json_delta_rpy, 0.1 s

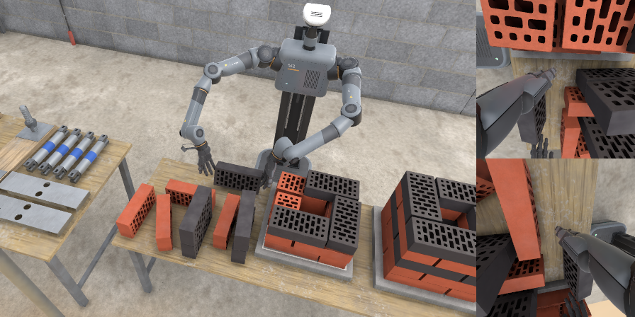R 642 -345 198, 56 70 -44, -45 -18 -87, 28, tips 58 103 74, 33 143 96, 6 153 101, -23 151 88. L 634 -127 210, 58 -74 -35, 27 -23 93, 28, tips 58 -103 74, 33 -143 97, 6 -153 101, -23 -155 80. Base. Camera 1698 -11 1455, -68 -13 -72, -24 97 5

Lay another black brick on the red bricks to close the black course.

{"right": {"position": {"x": -0.1, "y": 0.0, "z": 20.7}, "ring": {"ring_x": 0.6, "ring_y": -1.0, "ring_z": 0.9}}, "left": {"position": {"x": 0.1, "y": 0.2, "z": 20.4}, "grip": 0.30}}
